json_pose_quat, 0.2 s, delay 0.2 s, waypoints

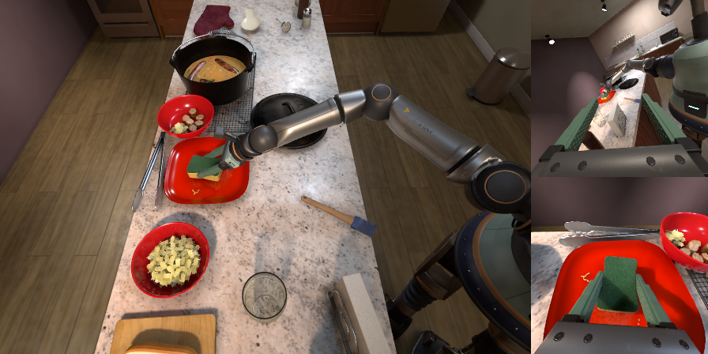R 344 -837 970, 46 -64 -62, -82 -57 -2, 55. L 392 47 1260, -41 -91 -7, -84 40 -36, 80. Camera 581 -348 1655, -40 -40 -83, -69 72 -2
{"right": {"position": [0.344, -0.837, 0.970], "rotation": [0.194, 0.797, -0.420, 0.388], "gripper": 0.055}, "left": {"position": [0.392, 0.047, 1.260], "rotation": [0.495, 0.277, -0.676, 0.470], "gripper": 0.080}}

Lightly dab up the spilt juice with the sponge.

{"right": {"position": [0.344, -0.837, 0.955], "gripper": 0.054}}
